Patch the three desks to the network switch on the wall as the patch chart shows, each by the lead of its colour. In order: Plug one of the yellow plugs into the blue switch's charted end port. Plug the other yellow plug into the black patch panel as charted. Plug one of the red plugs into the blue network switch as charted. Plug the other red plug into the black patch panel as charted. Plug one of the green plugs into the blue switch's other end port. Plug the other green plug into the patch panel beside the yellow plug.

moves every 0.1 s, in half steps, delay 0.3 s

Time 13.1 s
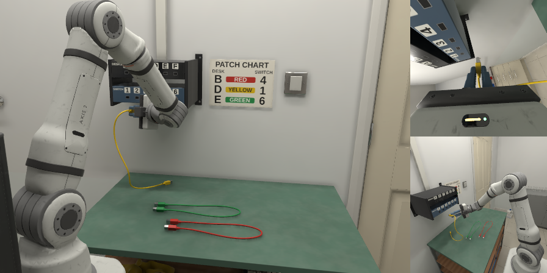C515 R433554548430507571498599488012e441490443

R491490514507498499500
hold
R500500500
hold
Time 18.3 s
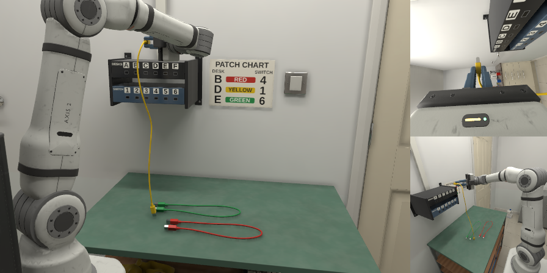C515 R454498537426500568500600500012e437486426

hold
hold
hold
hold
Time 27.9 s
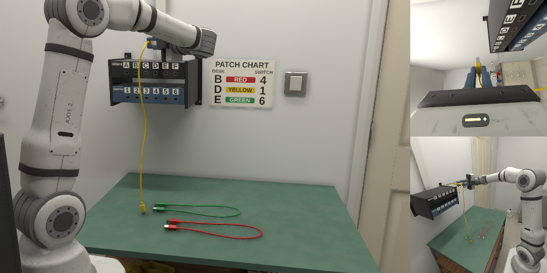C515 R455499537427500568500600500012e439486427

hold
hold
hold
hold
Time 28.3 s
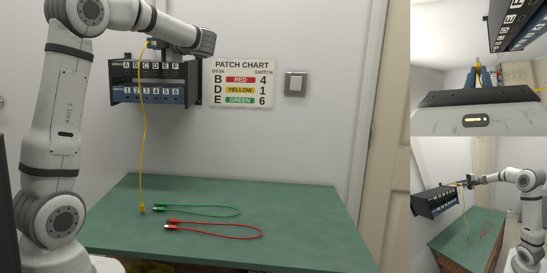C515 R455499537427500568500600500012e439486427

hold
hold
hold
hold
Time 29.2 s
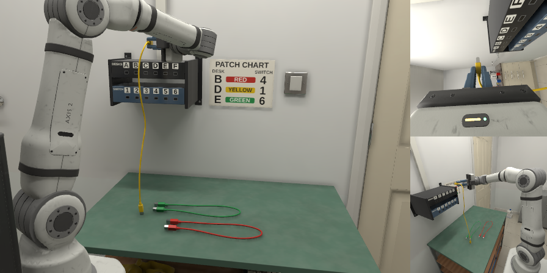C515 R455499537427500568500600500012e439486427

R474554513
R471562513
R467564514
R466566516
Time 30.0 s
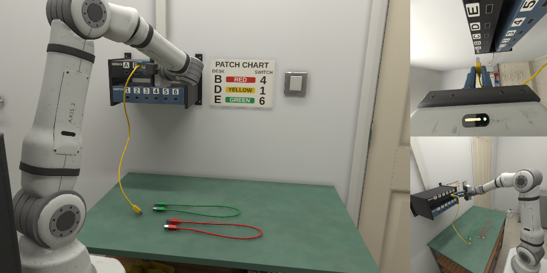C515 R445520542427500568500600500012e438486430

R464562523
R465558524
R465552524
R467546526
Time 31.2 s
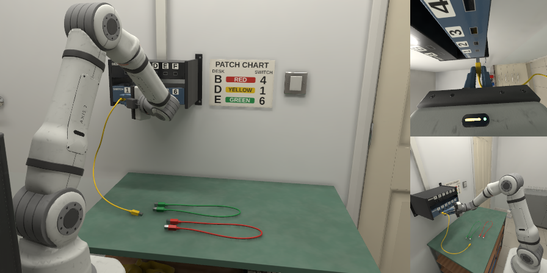C515 R427547556427500568500600500012e440492447

hold
hold
R504500513499500501500
R508500523499502501500
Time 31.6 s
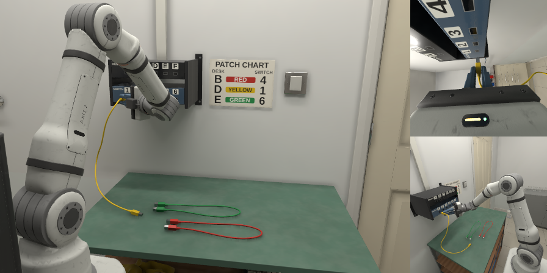C515 R427547556427500568500600500012e440492447

R506500524499502501500
R501498516
R497498511
R498500513
R498502516
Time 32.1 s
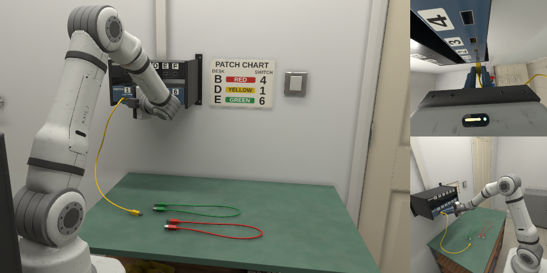C515 R428547559427500568499600499012e441493450

R498502516
hold
hold
hold
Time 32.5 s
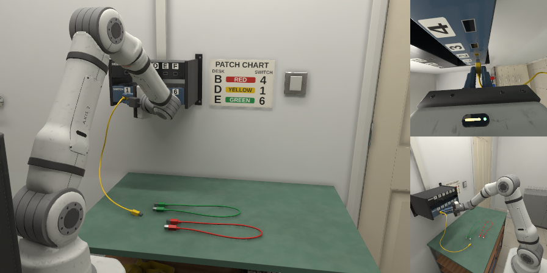C515 R428547561427500569499600500012e441494451

hold
R498500510
R500500511
R501500516
R502500520
R501500521
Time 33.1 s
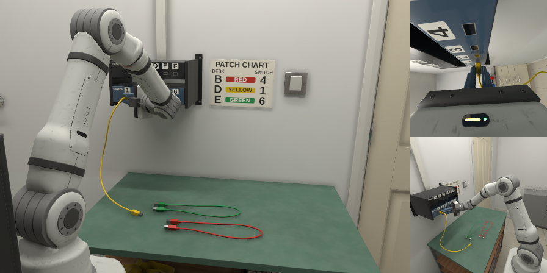C515 R428547562427500568499600499012e441494451

R501500518
R499500517500506500500
R499500517500510500500
hold
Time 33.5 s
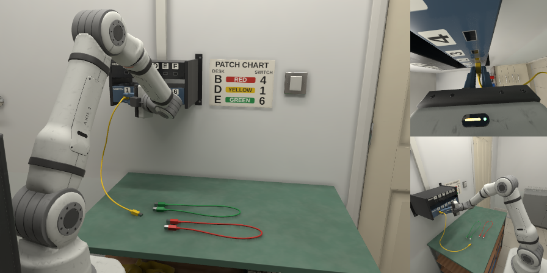C515 R428547563426500567499600499012e442495453

hold
hold
hold
hold
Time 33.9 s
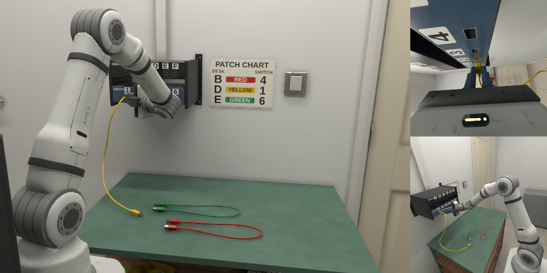C515 R428547563428500569500600499012e441495452

R501500521501506501500
R501500524501508501500
R502500526500504500500
R502500526499500501500
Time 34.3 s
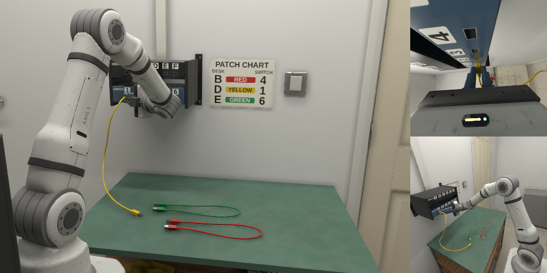C515 R428547563428500569500600499012e441495452

R502500526500498503500
R503500524501500501500
R502500523500502500500
hold
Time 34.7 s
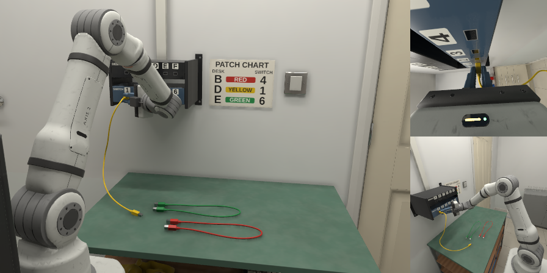C515 R428547563426500567500600499012e442495453

R502500523
hold
hold
R501500527501512501500
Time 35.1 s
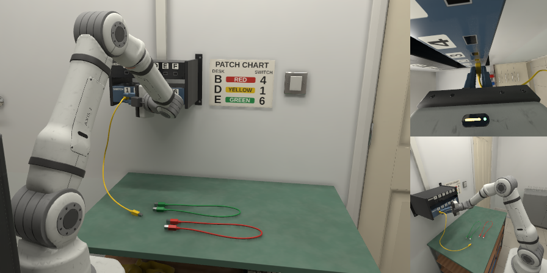C515 R428547563425500566500600499012e442496454

R499500531501516501500
R500500530500512500500
R502500528500504500500
R502500526499498501500
R502500526499498501500
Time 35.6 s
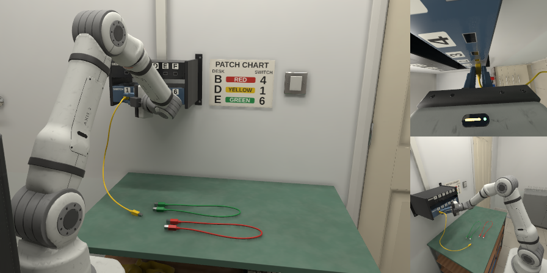C515 R429547564428500569499600500012e442495453

R503500524500500500500
hold
hold
R502500528500512503500
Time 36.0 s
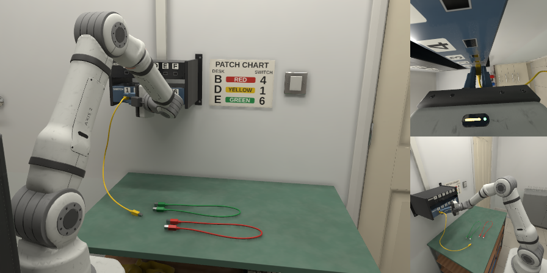C515 R428547564425500566500600499012e443496455

R502500531500518503500
R502500531500514500500
R502500528500504500500
R503500524500498500500
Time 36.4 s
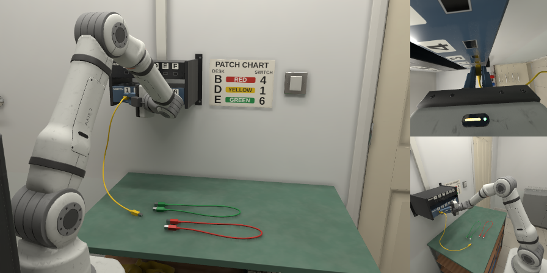C515 R429547564426500567499600500013e442496455

R503500524499496501500
hold
hold
hold
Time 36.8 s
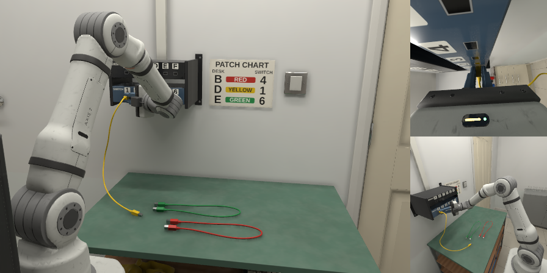C515 R429547565425500567500600500012e443496455

R502500528499512501500
R500500533499516501500
hold
R503500533501504501500
R505500531501498501500
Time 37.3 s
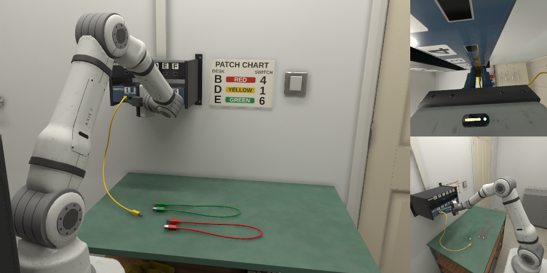C515 R429547565426500568500600499012e442496454

R505500531499498501500
R505500531499502501500
hold
hold
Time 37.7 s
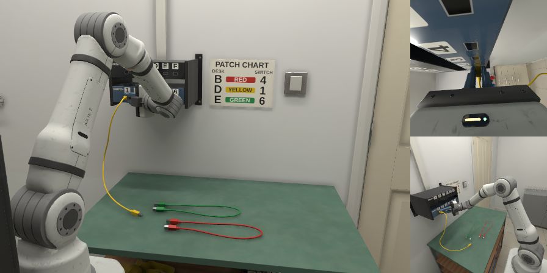C515 R429547565425500567500600500012e443497455

R502500520499508501500
R500500508499510501500
R498500504
R499500499
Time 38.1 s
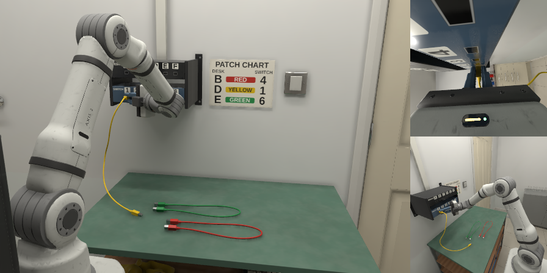C515 R429547565424500565500600499012e443497455

hold
R499500496
hold
hold
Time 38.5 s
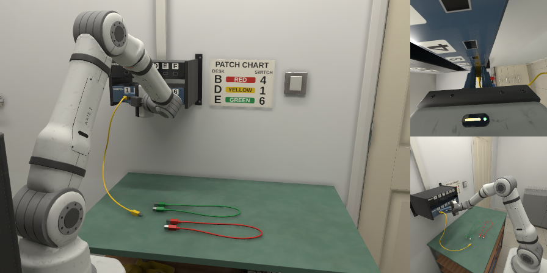C515 R429547565427500568499600499012e442495453

R499500499
R500500500500498500514
hold
hold
hold
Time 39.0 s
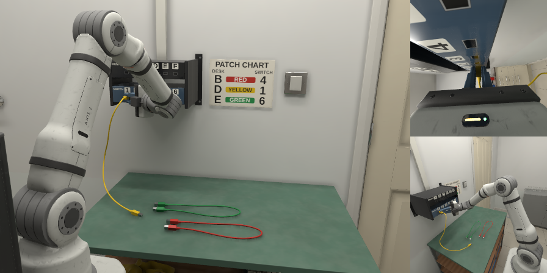C515 R429547565427500569499600499012e442495453

R501498499
R510500490
R520500481
R526498475
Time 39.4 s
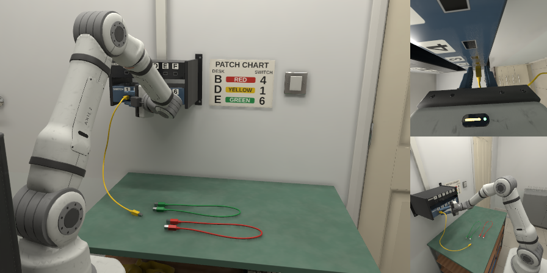C515 R429547565427500568499600499026e442495453

R525498477500500500503
R516500485
hold
hold
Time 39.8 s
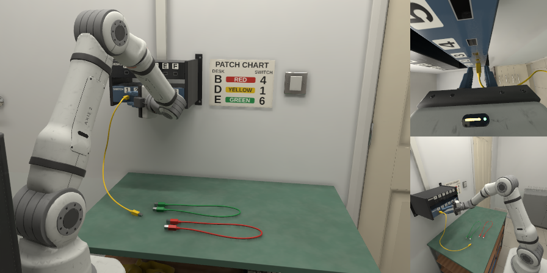C515 R433547561427500568499600499026e443495452

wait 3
R511500482499502499504
R521500464494502497500
R526498454486504494500
R521502458475506491500
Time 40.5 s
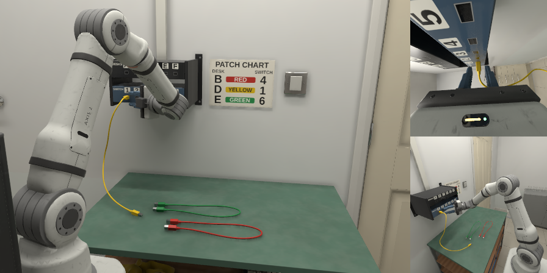C515 R434547560427500568499600499029e443494450

R514506468468508486500
R508508476467510485500
R505510485465512483500
R503512486465514483500
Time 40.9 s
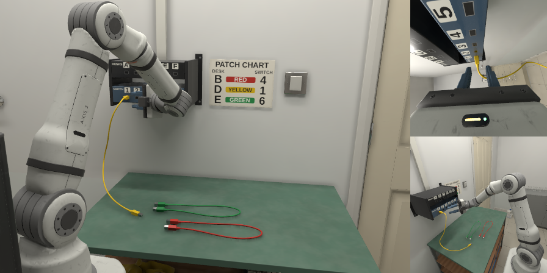C515 R439548551430512570504599487033e441490441

R505514487467516485500
R505514487467516485500
R505518487468516483500
R503520483469518482500
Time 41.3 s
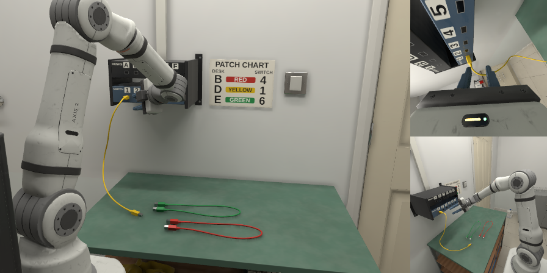C515 R440549548437534570512593466033e437487434

R502524479469518482500
R501528477469516482500
R501536477468516483500
R499540479469516482500
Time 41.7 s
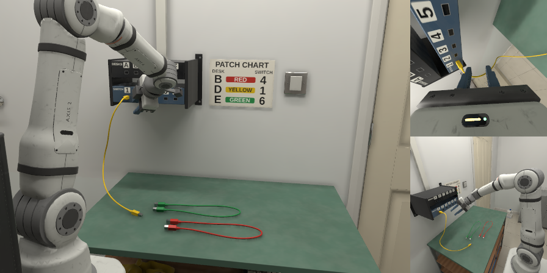C515 R441554545452558566516580442033e431485427

R498544474468516481500
R497546473468516481500
R497552473468516481500
R497556476471516481500
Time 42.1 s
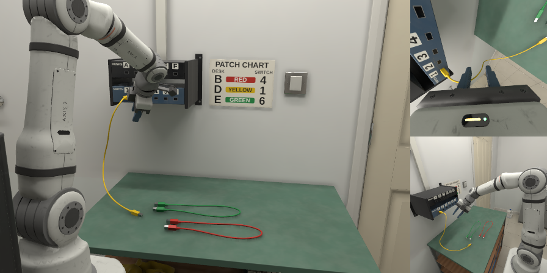C515 R440561541468576556518563425033e429485425

R497560476471518481500
R497562476470518479500
R494564476470518479500
R492566477472520479500
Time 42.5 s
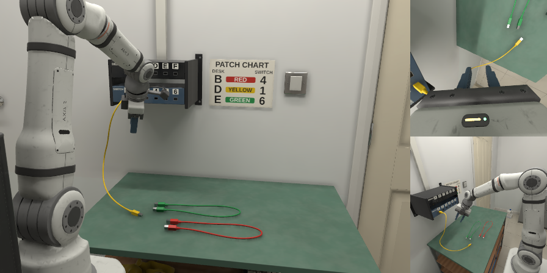C515 R440570536482588543516546413033e428485427

R492566477474520478500
R494566476475520477500
R494568476475522477500
R494570479480522475500
